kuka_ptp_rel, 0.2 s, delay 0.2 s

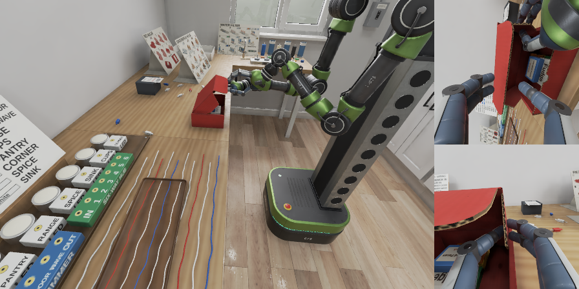R joints -6 -3 101 75 -38 16, 659 -101 115, 100 5 -3, 5 -100 3, 0, tips 0 -8 145, 12 7 146, -12 9 144. L joints -37 4 123 -20 -98 31, 566 4 171, 96 2 -27, -27 -3 -96, 40, tips 0 29 145, 12 -28 146, -12 -28 146. Torso joints 550. Base. Camera 581 891 506, 4 -79 -62, -100 -8 4

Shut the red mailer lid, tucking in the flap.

L: PTP_REL {A1 -0.04, A2 -0.05, A3 -0.20, A4 -0.01, A5 0.22, A6 0.11}
L: GRIP(40.2)
